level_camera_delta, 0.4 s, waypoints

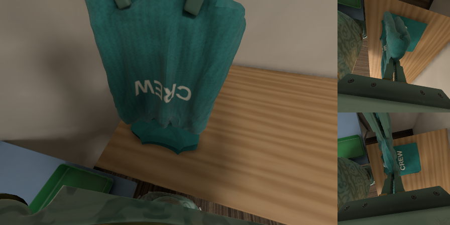R 37 38 219, -28 95 17, 24 -10 97, 6. L -68 38 245, 30 96 2, 24 -9 97, 5. Base. Head 9 54. Camera 448, 0 81 58, 100 0 0

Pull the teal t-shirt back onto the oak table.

R501500500500500500498 L500500500500500500498 B496466496
